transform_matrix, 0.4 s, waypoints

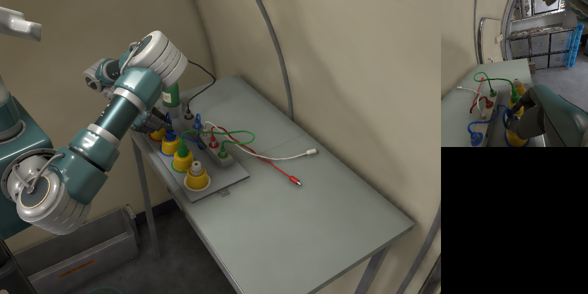R 440 37 103, 65 -31 -69, -41 -91 2, 1, tips 16 36 124, 16 59 126, 6 45 63, -10 43 56, -22 37 54. Base. Camera -13 -707 794, 49 56 -67, 75 -66 0
matrix: 0.640 -0.411 0.650 0.440 -0.270 -0.911 -0.311 0.037 0.720 0.023 -0.694 0.103; gripper: 0.001; thumb: 0.016 0.036 0.124; index: 0.016 0.059 0.126; middle: 0.006 0.045 0.063; ring: -0.010 0.043 0.056; little: -0.022 0.037 0.054
base: 0.000 0.000 0.000

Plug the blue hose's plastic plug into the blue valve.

matrix: 0.641 -0.411 0.649 0.439 -0.269 -0.912 -0.311 0.037 0.719 0.024 -0.695 0.104; gripper: 0.000; thumb: 0.017 0.050 0.119; index: 0.019 0.043 0.120; little: -0.021 0.037 0.055
